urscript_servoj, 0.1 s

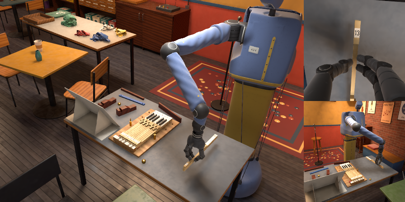R joints 88 30 -117 88 -63 -1 -110, 810 -196 97, 0 0 -100, -21 -98 0, 6, tips 0 -14 176, 15 14 177, -15 14 178. Torso joints 861. Base. Camera 1999 87 1293, -75 -37 -55, -45 89 2
servoj([1.5443, 0.5322, -2.0363, 1.5315, -1.0924, -0.0128, -1.9241])
rq_move(245)
set_thumb([0.000, -0.014, 0.176])
set_index([0.015, 0.014, 0.177])
set_middle([-0.015, 0.014, 0.178])
set_torso([0.861])
set_base([0.000, 0.000, 0.0000])

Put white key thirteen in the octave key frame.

servoj([1.5449, 0.5367, -2.0369, 1.5322, -1.0932, -0.0100, -1.9280])
rq_move(255)
set_thumb([0.000, 0.010, 0.164])
set_index([0.015, -0.003, 0.170])
set_middle([-0.015, -0.005, 0.169])
set_base([0.000, 0.000, -0.0001])
